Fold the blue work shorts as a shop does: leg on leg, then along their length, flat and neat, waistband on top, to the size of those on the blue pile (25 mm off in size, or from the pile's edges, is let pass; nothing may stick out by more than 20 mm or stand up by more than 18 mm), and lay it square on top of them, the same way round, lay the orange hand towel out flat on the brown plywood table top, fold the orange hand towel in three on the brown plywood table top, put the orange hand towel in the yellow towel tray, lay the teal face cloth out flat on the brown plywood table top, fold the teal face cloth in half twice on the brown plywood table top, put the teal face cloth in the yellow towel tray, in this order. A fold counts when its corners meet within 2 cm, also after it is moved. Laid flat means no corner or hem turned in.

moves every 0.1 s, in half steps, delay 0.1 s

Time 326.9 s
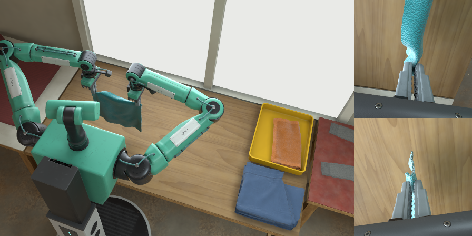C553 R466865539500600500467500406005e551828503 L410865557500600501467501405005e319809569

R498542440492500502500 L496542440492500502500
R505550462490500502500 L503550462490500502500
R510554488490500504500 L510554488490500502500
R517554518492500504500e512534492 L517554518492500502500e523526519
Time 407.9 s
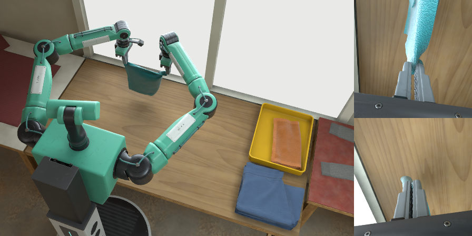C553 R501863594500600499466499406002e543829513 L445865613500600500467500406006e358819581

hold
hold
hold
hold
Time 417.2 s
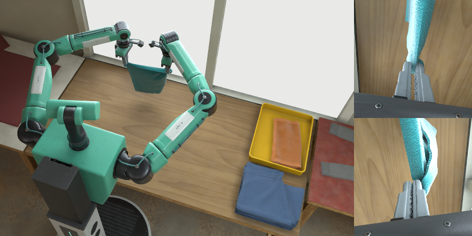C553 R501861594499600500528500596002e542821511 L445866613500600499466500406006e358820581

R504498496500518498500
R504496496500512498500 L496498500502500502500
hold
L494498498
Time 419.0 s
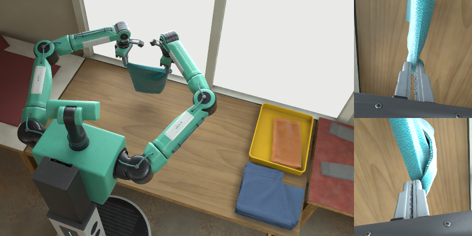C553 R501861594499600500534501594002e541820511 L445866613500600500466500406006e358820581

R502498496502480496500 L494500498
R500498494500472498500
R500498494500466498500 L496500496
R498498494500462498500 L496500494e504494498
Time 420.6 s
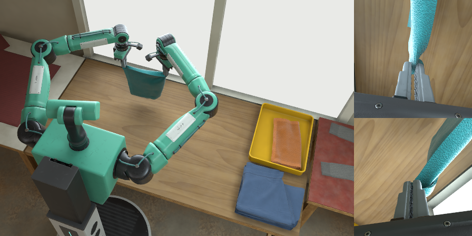C553 R498862590501600500437500578002e544824510 L443866608500600500467500406006e355819580

R494500488500462500500 L496500488
R496500488500462500500 L496500488
R496498488502462500500 L496498488
R496498488500464500500 L496498488
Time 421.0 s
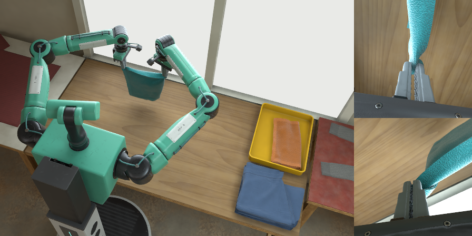C553 R497862588501600501418500557002e545825509 L443867606500600500467500406006e354819580

R494500486500462500500 L496498486
R494500486500462500500 L494498486
R494500486500464500500e504500496 L494498486
R494498484500464502500 L494498484
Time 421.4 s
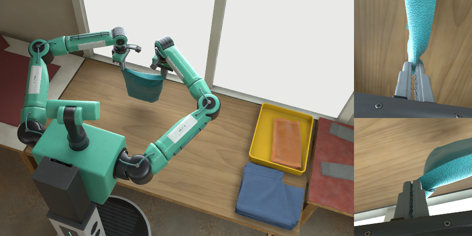C553 R496862586501600501406500533002e546825508 L442867604500600500467500406006e352819580

R493498482500462502500 L494498484
R493500482500462500500 L494498484
R493500482500462500500 L493498482
R493498482500462500500 L491498482
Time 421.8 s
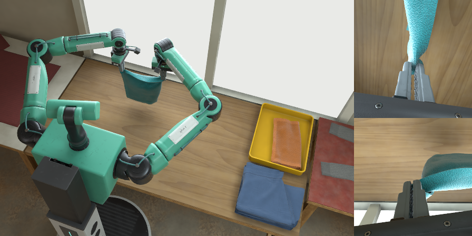C553 R495863582500600501400500505002e548826507 L441867601500600500467500406006e350818580

R491498480500464500500 L491498480
R491500480500464500500 L491498480
R491500480500462500500 L491498480
R493500478500462500500 L493498478
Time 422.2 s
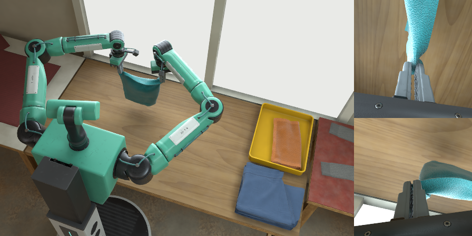C553 R493863579500600501402500478002e549828505 L439867597500600500467500406006e348818580

R493500478500462502500 L491498478e496492496
R491500478500462502500 L491498478e496492496
R491500476500462500500 L491496478
R491498476502464500500 L489498476
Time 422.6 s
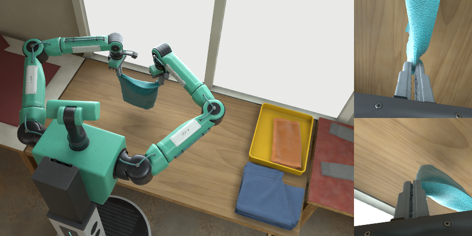C553 R492863574499600501412500452002e551829504 L438867592500600500467500406006e346817579

R491500476500464500500 L489498476
R491500476500462500500 L491498474
R491500474500462500500 L491498474
R493500474500464500500e508500490 L489498474
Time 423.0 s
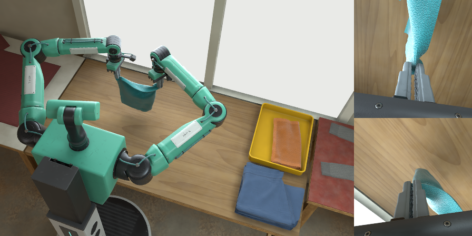C553 R491864569499600501429500430002e553831502 L436867588500600500467500406006e344816579

R491500474500464500500 L489498476
R491498476500468500500 L489498478
R493498480500474500500 L491498482
R496498488500484502500 L496498488
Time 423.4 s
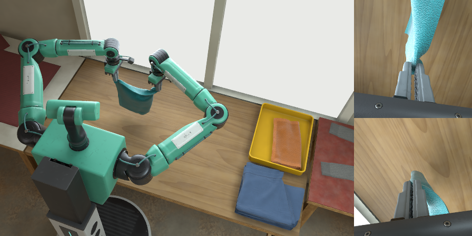C553 R489864565499600501447500415002e554831500 L434866583500600500467500406006e342816579

R498500492500490502500 L498498492
hold
hold
hold
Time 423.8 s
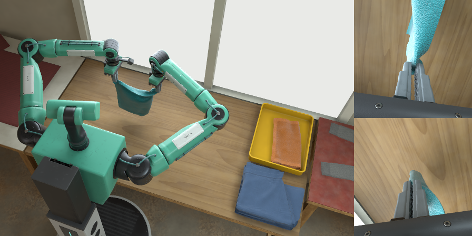C553 R489864564498600501451500413002e555831499 L434866583500600500467500406006e342816579

hold
hold
hold
hold
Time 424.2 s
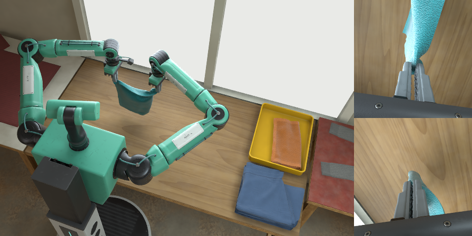C553 R489864564498600501451500413002e555831499 L434866583500600500467500406006e342816579

R498498496498498500500 L498500496
R496500494494498502500
R496502494488498504500e494492506 L498498494
R496504492484496506500e492480504 L496496492
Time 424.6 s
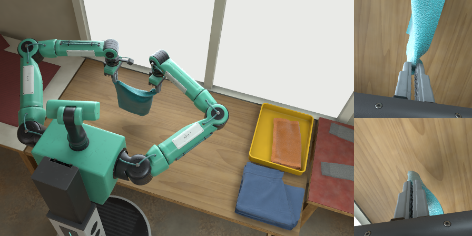C553 R489865564497600496451495413002e554831500 L434867582500600500467500406006e342816579

R494504490478496511500e490490510 L496496490
R494506486472496513500e488496514 L496496488
R494508486470494513500e486492516 L496496488
R494506488470494513500e484486516 L494498488
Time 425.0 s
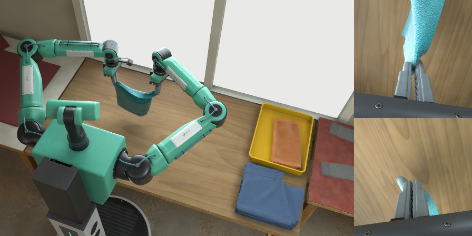C553 R488866561489597477456475414002e552828502 L434866580500600500467500406006e341816578

R494506488470494515500e483486519 L494496488
R494506486470494515500e482486517 L494496488
R494504486470494513500e481492521 L496496488
R494504488470496513500e479492523 L496498486
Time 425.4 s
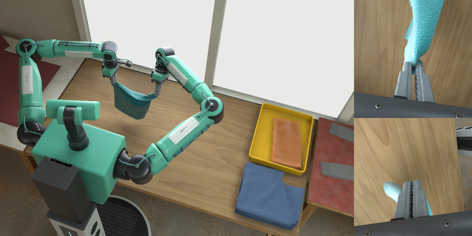C553 R487868559482588456463452420002e549825505 L433866578500600500467500406006e340815578

R496504488470496513500e479492523 L496498486
R496504488470494513500e477494525 L496496488
R494504488470494513500e475498527 L496496488
R494504488470494515500e479510527 L496496488
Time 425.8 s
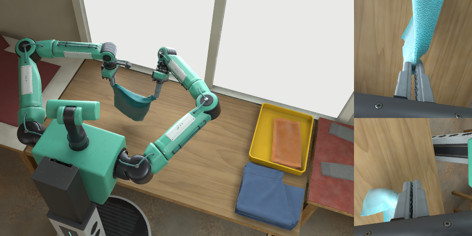C553 R486869557476574437471433432002e544823509 L432866576500600500467500406006e339815578

R496502488470494515500e479512527 L496498486
R496502488470494513500e467484527 L496498486
R496502490474496511500e453454525 L496498488
R496500492480496509500e447442522 L496496492
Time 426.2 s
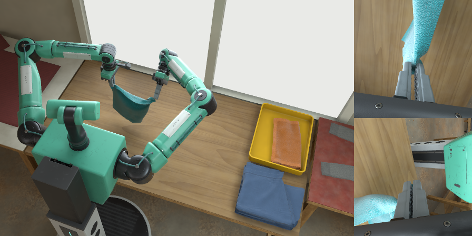C553 R486870555472556422480417447002e538819514 L431865574500600500467500406006e339814577

R498498494488498504500e453454519 L496496492
R498498496494498502500e464470515
Re480488511
hold
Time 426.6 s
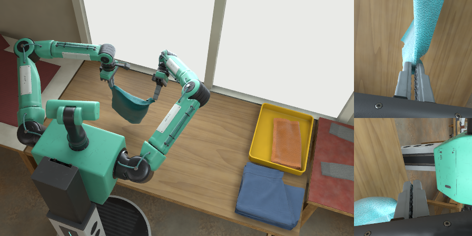C553 R485870555472551418483414452002e531811516 L431865573500600500467500406006e338814577

hold
hold
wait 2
R500498498498500502500
L500500496
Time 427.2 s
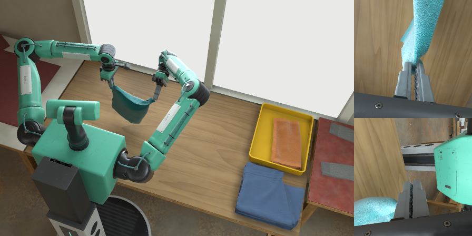C553 R485870555472551418483414452002e531811516 L431865573500600500467500406006e339814577

R502500496
hold
hold
R498498498
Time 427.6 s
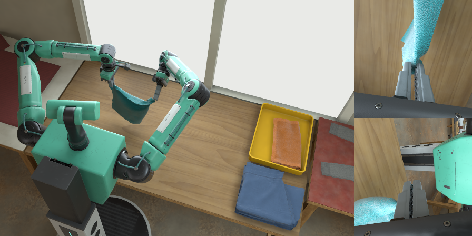C553 R486870554472550418484413453002e531812516 L431865573500600500467500406006e339814577

L500498498
hold
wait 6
R502496498 L498500498
R504494496502500498500 L498502498
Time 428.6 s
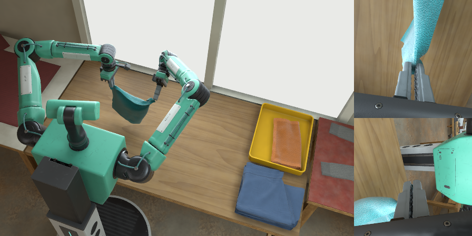C553 R486870555472550418484413453002e531812516 L431866573500600500467500406006e339814577

R506490496 L496508500502500500500
R506486494504502500500 L494512500
R508484494504502500500 L494516500
R510484494 L494514500
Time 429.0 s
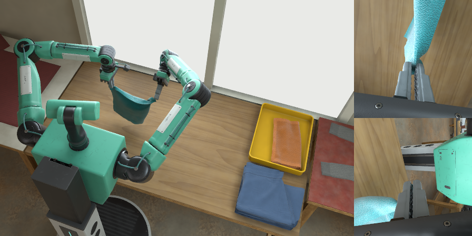C553 R487868554472552420483415451002e532810514 L430868573500600501467500406006e338816578

R506488496502500498500 L496510500
R504492498 L498506500
Re492496504
hold
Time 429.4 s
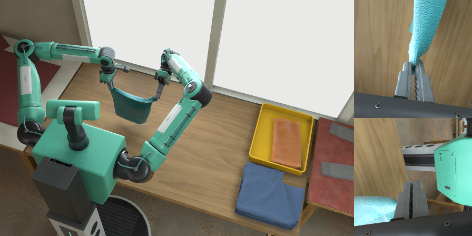C553 R488866554472553420482415450002e533808513 L430870574500600501467500406006e337817578

hold
hold
hold
hold
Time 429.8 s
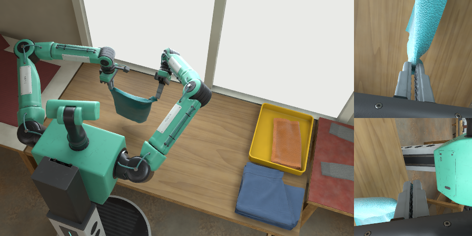C553 R488866554472553420482415450002e532808513 L430870574500600501467500406006e337817578

hold
hold
hold
hold
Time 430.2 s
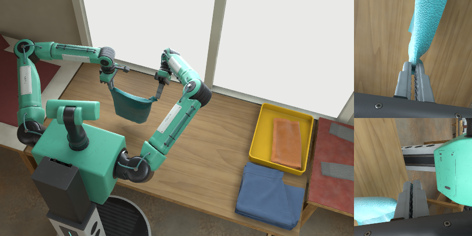C553 R488866554472553420482415450002e532808513 L430870574500600501467500406006e337817578

hold
hold
hold
hold
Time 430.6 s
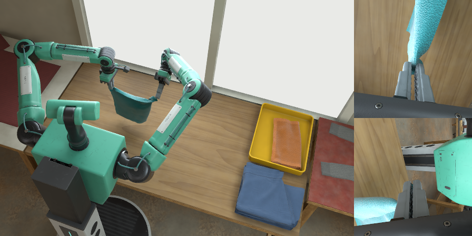C553 R488866554472553420482415450002e532808513 L430870574500600501467500406006e337817578

R500496500502500500500 L500498502
R502496506506500498500 L502496506
R504494514514500496500 L506496514
R509494524520500493500 L509494524e510500502
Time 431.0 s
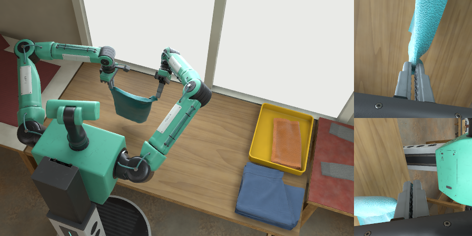C553 R489866556473558423481418446002e532807513 L431870575500600501467500406006e338817578

R513492534526500491500 L513494534e514500502
R515492544532500487500 L517494544e520502503
R517492548536500487500 L519494547e522506505
R517494550536500487500 L519494549e524508507
